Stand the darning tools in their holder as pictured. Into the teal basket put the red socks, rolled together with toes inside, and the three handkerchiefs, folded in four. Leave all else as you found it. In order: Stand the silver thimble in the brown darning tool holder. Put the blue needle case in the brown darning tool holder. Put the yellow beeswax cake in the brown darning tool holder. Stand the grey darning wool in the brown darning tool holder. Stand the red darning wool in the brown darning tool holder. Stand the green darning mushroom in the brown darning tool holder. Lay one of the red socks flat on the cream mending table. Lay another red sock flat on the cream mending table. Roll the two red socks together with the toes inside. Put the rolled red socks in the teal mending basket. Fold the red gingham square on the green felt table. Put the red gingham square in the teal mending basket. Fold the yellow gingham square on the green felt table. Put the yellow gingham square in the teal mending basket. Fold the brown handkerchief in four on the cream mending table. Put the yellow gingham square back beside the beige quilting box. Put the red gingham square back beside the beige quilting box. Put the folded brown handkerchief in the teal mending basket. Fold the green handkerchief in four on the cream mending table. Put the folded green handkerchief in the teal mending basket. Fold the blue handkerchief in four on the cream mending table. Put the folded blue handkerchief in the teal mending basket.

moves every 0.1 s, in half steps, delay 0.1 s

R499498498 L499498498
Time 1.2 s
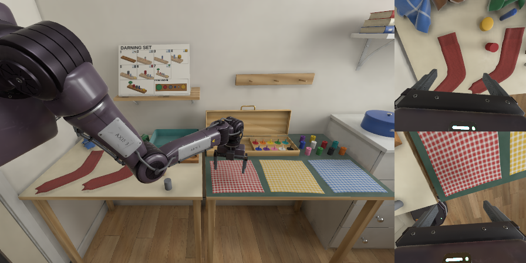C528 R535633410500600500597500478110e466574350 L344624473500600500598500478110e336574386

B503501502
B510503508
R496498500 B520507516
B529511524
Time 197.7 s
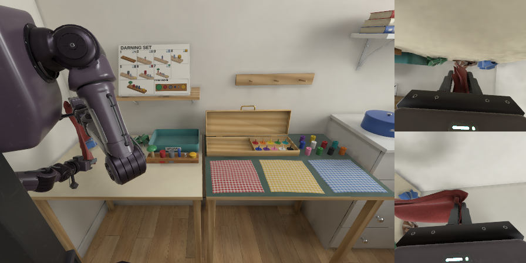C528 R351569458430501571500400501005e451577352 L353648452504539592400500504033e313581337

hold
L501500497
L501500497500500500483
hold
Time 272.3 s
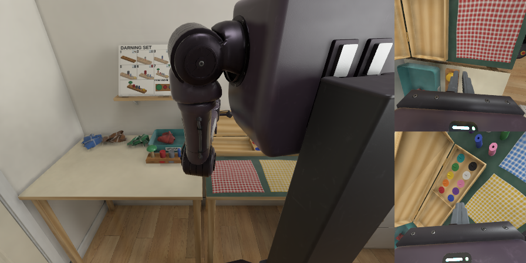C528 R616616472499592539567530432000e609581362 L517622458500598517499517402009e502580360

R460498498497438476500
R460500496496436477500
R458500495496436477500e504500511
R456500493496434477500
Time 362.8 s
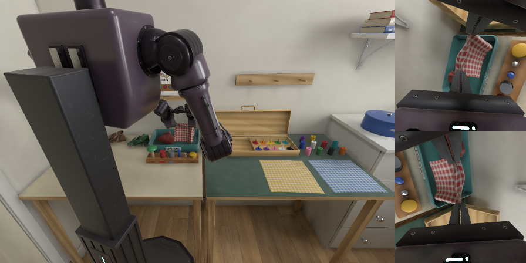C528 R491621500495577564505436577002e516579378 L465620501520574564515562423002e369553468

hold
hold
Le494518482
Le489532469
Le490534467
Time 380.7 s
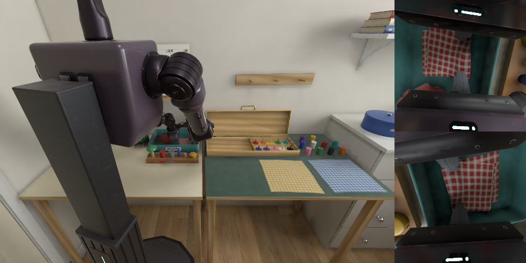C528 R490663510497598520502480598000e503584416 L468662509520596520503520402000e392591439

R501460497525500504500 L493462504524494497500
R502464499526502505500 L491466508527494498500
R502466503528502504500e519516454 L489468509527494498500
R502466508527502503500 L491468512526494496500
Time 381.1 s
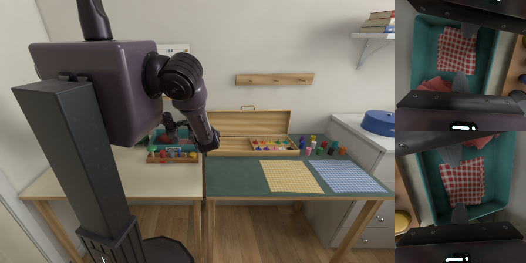C528 R490655510495592538503462592000e509589404 L466654510520590539508538408000e382592439

R502470511524500502500 L494470513525496495500
R502480508516500500500 L497482506516498495500
hold
hold
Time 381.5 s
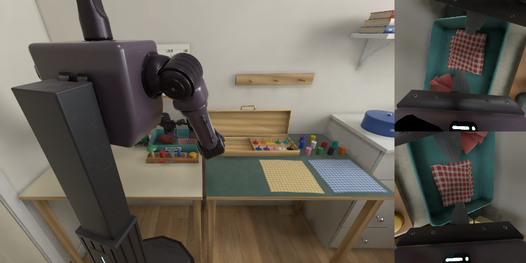C528 R491650512495586551504449586000e513591397 L465650512522583551511550414000e374590442

hold
R499468479503500501500 L499468479503498501500
R499438459 L499438459
R501436439500500500500 L495436440499500503500
R501450427493500500500 L492450428495502503500
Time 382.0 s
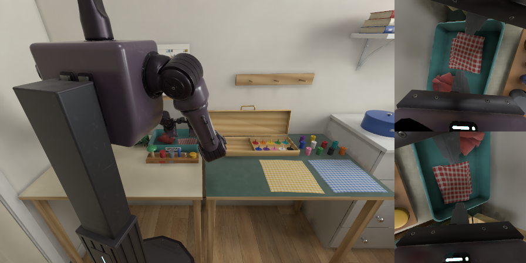C528 R491643508494585553504448585000e514592392 L465643508521582553512551415000e371590442

R508464423488500500500 L488466424490502506500
R515474426488500500500 L485476428488502507500
R511488452491500501500e494504485 L490486455
Re530488512 L495496484
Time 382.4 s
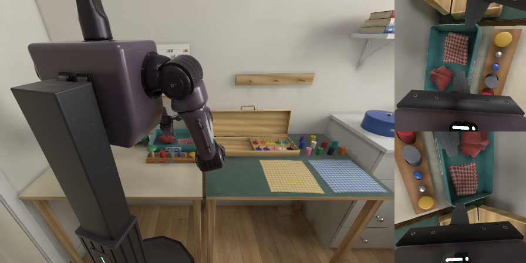C528 R493634492494588548504453588000e510595382 L463635492519586547509546412000e367591436

Re554478524 L499502498498500501500
Re559474525
Re558472524
Re557468526
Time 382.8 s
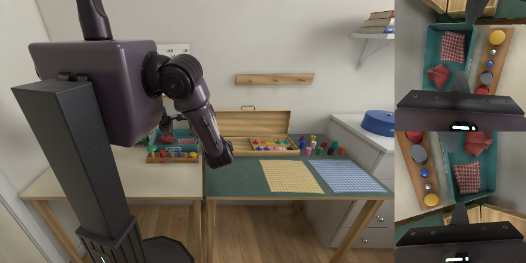C528 R493634491494589546504454589000e520591384 L462634491518587546508545411000e367591435

Re556462528
Re554460529 L499498498
Re551456531
Re546456531
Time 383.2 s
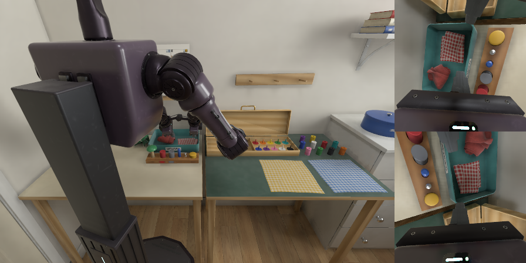C528 R493634490494589546504454589000e533583389 L462634490518587546508545411000e367591435

Re541454529
Re536452530
Re533452532
Re531452533
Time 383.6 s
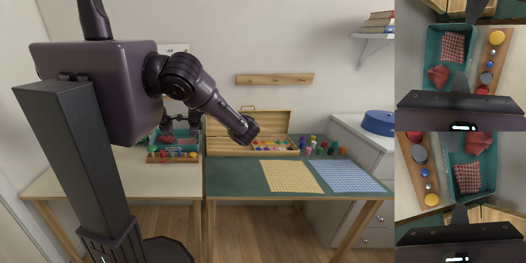C528 R493634490494589546504455589000e542573395 L462634491518587546508545411000e367591435

Re525452531
Re521450532
Re517450532
R498496489497498499540e515458526 L490498487498500501540
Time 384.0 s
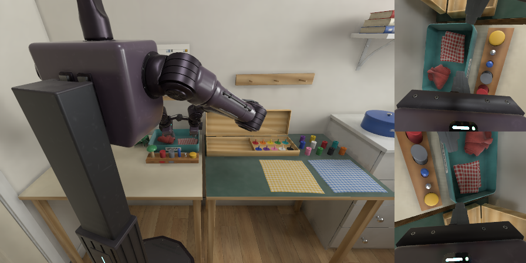C528 R493634490494589546504455589000e548562402 L462634491518587546508545411000e367591435

R500494468493494500540e512472509 L470496462492498502540
R499496454488492500540 L451496441489496504540
R491498454487490501540 L439498436486494504540
R490500459487490501540 L432502440486492504540
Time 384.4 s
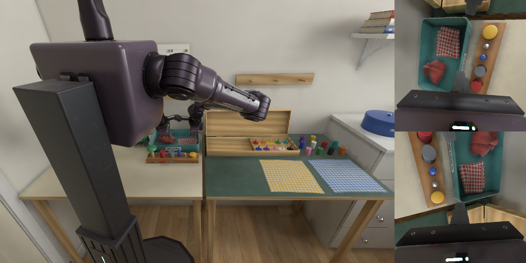C528 R493634485493591541501459591005e552556404 L457634484516590541509540409000e363592429

R488502463484488500534 L431504443486492504540
R489504465484488500500 L432504445487492505528
R489502465487490501500 L433504442487490505500
R490502464487490501500 L433502442486490504500
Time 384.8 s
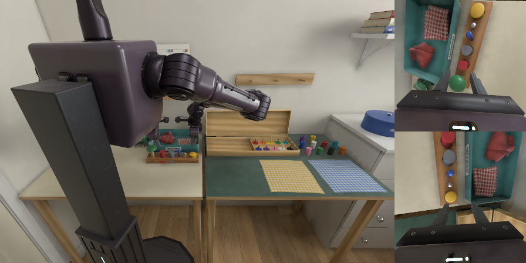C528 R491634477489595530493469595053e552555404 L442634471512594532513531406053e354592414

R491502461487488501500 L432502440484492505500
R492500467488490500500 L443502447489494504500
R496500481493494500500 L469502472495496503500
hold
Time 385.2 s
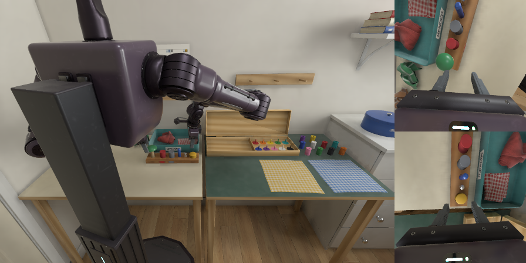C528 R489635469487597520486478597053e551555405 L428635459507597523518522404053e347588399

hold
hold
hold
hold
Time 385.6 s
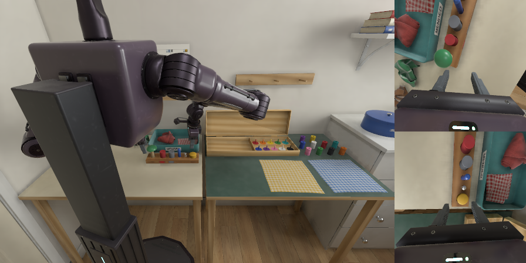C528 R489635469487597518485480597053e551555405 L427635458507597522519521404053e347587398

R497498495 L500498496
R496498498 L500500496
hold
hold
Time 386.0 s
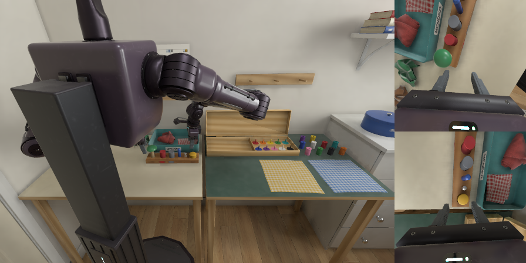C528 R489635468487597519485479597053e551555405 L427635458507597523519521404053e346587399

R499498498
hold
B498495499
B493485497
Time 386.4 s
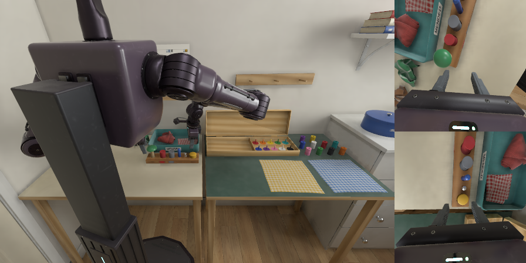C528 R489635468487597519485480597053e551555405 L427635458507597523519521404053e346587399

B487472495
B481461494
B477452492
B475447491
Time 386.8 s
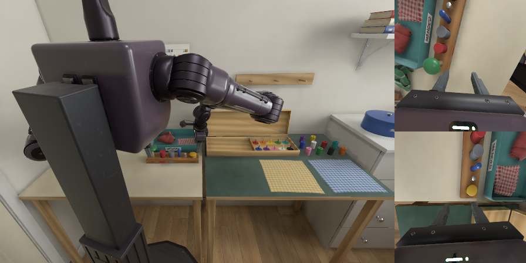C528 R501635458487597519486480597053e561555395 L439635448507597522517521404053e355587392

B474445490
B474447491
B476451492
B480458493
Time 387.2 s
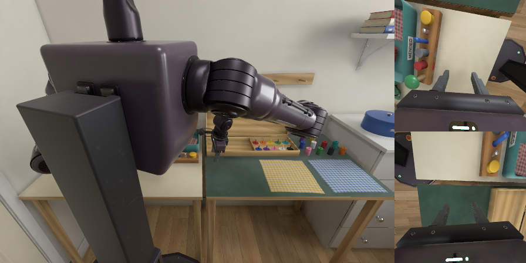C528 R523635437487597519489479597053e579555373 L461635429507597522515521403053e374587375

B484467494
B489478496
B496490498
B502495499
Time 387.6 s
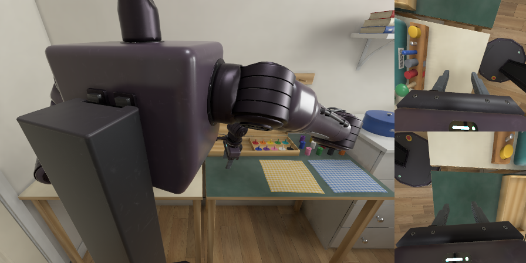C528 R534635425487597520491479597053e591555359 L472635418508597522513521403053e387587364

B506491499
B510482497
B515473495
B519464494
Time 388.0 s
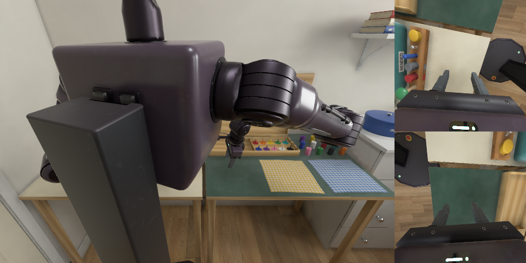C528 R539635427489597519491480598053e596555359 L477636420509597522513521403053e392587365

B522458493
B524453492
B527448491
B530444491
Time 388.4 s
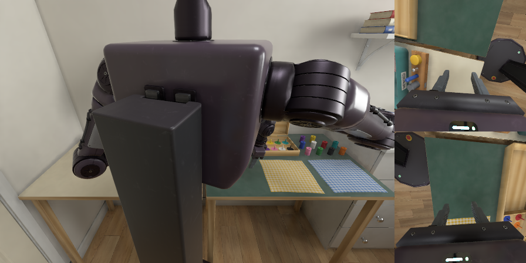C528 R564635427488597520494480598053e617555358 L502635422508597522510521403053e412587369

B531442490
B531440490
B532439490
B532440490
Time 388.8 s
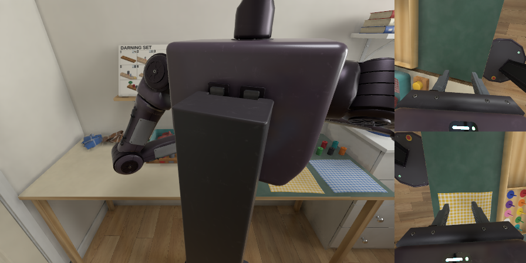C528 R596635427489597520497480598053e646555357 L533635424509597522507521402053e442587374

B530442490
B528446491
B527449491
B524454492
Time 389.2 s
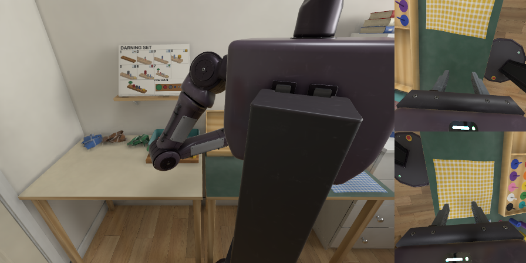C528 R627635426489597520500479598053e675555354 L564635424510597521504521402053e471587378

B521461493
B517468495
B513475496
B509483497
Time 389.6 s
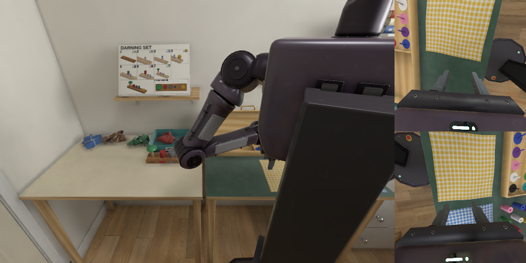C528 R647635425490597521501479598053e696555352 L585635424510597521503521402053e492587380

B505491498
hold
hold
hold
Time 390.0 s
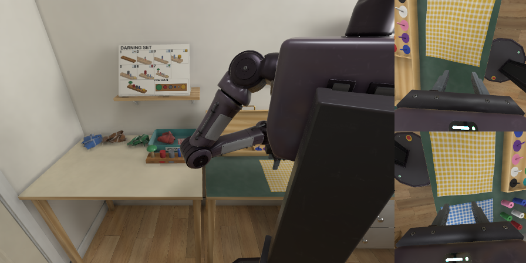C528 R651635424490597521502479598053e701555351 L588635424510597521502521402053e498587380

hold
hold
R501508509497500499500 L505506509498500501500
R497516518496500498500 L506514522495502503500
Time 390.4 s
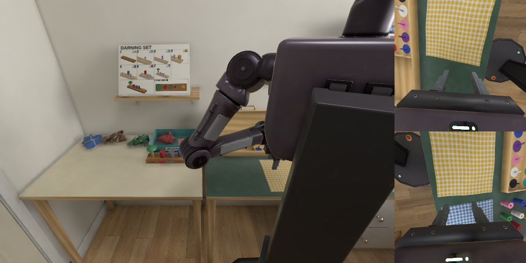C528 R651635425490597520502480598053e701555351 L588635425510597521502521402053e498587380

R495524526494502497500 L507522531493502504500
R496528528494502497500 L508526533493502504500
R497532530492502495500 L510530536493502504500
R497538530491502496500 L511534538493504504500
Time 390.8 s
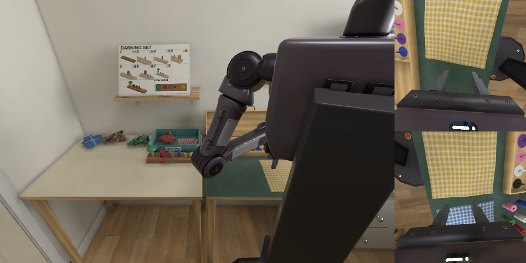C528 R650641431492598516502484599053e697557359 L590641432508599516500516401053e509592374

R497544527491502496500 L510540533491504505500
R498546524490502494500 L509544532491502505500
R498546520491504493500 L507546528491502505500
R497546515492504495500 L506548522491502505500
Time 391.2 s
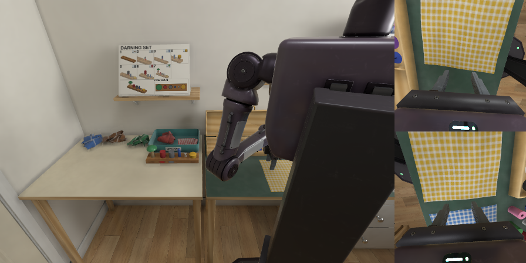C528 R650651437496600508504492600053e689561369 L593650439504600508497509400053e521596374

R498546508492502495500 L504548514493502504500
R498544504494502497500 L500546507492504502500
R498538501494502497500 L499540503492502502500
R499530498 L500530500495502503500
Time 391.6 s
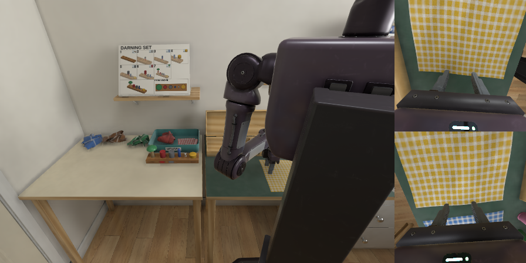C528 R650661439499600502506498600053e682564375 L593661442501600501495501400053e528597378

R500514500497500499500 L500516500
hold
R499498498
hold
